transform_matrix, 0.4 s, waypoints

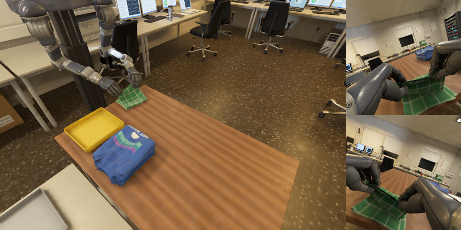R 450 -38 869, 52 34 -78, 84 -8 53, 0, tips 15 39 126, 22 50 126, 4 50 126, -12 45 121, -28 49 109. L 462 62 870, 45 -44 -78, -84 8 -53, 0, tips 16 -42 122, 22 -56 125, 4 -56 124, -13 -52 122, -28 -54 109. Base. Camera 1293 -529 1514, -46 57 -68, 77 64 1
right matrix: -0.121 0.845 0.521 0.450 0.936 -0.077 0.343 -0.038 0.330 0.530 -0.782 0.869; gripper: 0.000; thumb: 0.015 0.039 0.126; index: 0.022 0.050 0.126; middle: 0.004 0.050 0.126; ring: -0.012 0.045 0.121; little: -0.028 0.049 0.109
left matrix: -0.292 -0.843 0.452 0.462 -0.896 0.076 -0.437 0.062 0.335 -0.532 -0.778 0.870; gripper: 0.000; thumb: 0.016 -0.042 0.122; index: 0.022 -0.056 0.125; middle: 0.004 -0.056 0.124; ring: -0.013 -0.052 0.122; little: -0.028 -0.054 0.109
base: 0.000 0.000 0.000

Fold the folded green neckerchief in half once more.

right matrix: -0.105 0.869 0.483 0.464 0.933 -0.082 0.351 -0.040 0.345 0.487 -0.802 0.891; thumb: 0.017 0.062 0.117; index: 0.020 0.040 0.121; middle: 0.005 0.044 0.123
left matrix: -0.275 -0.869 0.412 0.476 -0.898 0.079 -0.432 0.060 0.343 -0.489 -0.802 0.892; thumb: 0.017 -0.052 0.118; index: 0.021 -0.047 0.122; middle: 0.004 -0.054 0.123; little: -0.027 -0.055 0.109
